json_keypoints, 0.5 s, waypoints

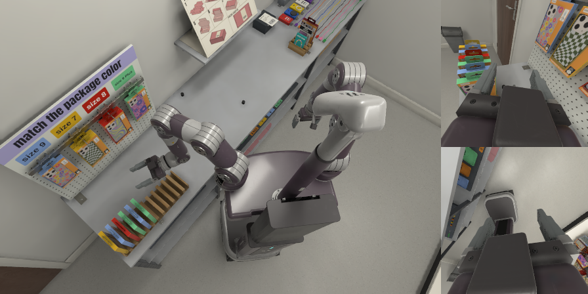R 345 -228 215, 0 0 -100, 0 -100 0, 94. L 127 589 264, -31 92 -24, 95 32 0, 74. Base. Camera -292 293 1435, 41 -7 -91, -11 -99 2
{"right": {"points": [345.1, -227.6, 335.3, 344.9, -170.6, 215.2, 344.9, -284.6, 215.3]}, "left": {"points": [164.1, 478.2, 292.8, 171.8, 603.6, 264.0, 82.5, 573.9, 264.3]}, "base": [0.0, 0.0, 0.000]}

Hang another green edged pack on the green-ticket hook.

{"right": {"points": [345.3, -227.2, 335.2, 345.1, -170.3, 215.2, 345.1, -284.3, 215.3]}, "left": {"points": [125.8, 483.2, 224.8, 77.8, 600.9, 203.2, 10.0, 535.6, 203.3]}, "base": [-0.1, -0.1, 0.000]}
